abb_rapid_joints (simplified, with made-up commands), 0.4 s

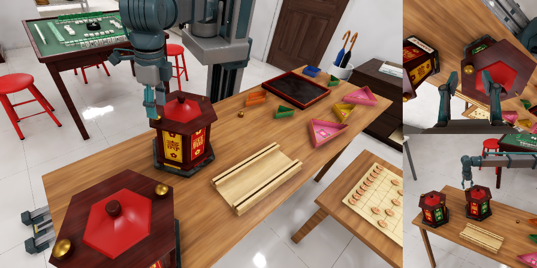R joints -57 101 196 196 0 -101 94, 500 705 247, 0 0 -100, -59 -81 0, 51. Torso joints 605. Base. Camera 574 1157 577, -31 -65 -69, -92 39 5
MoveAbsJ [-57.5,100.9,195.9,195.7,0.0,-100.8,93.6], v10, fine, tool0;
g_MoveTo 50.9;
Set_torso [604.7];
Set_base [0.0,0.0,0.0];

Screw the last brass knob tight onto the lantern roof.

MoveAbsJ [-61.7,104.4,164.4,164.2,0.1,-104.4,69.0], v400, fine, tool0;
g_MoveTo 52.3;
Set_base [-0.1,0.0,0.0];
